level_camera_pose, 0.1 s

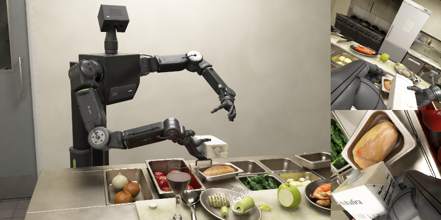R 192 468 1382, 87 2 49, 2 100 -8, 54, tips 11 9 106, 18 75 107, 3 75 105, -11 76 102, -23 75 92. L 270 363 1574, -69 37 -62, -67 0 74, 81, tips 12 11 103, 17 -89 104, 3 -90 105, -11 -90 102, -24 -88 86. Camera 572, 0 22 98, 100 -2 0
R548617595587502549502600492054t500500500i500500500m500500500r500500500l500500500 L568591643431537438433500574081t500500500i500500500m500500500r500500500l500500500

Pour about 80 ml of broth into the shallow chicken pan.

R548617595587501549502600493039t503530494i500486500m500489499r500495500l500501499 Lm500501501
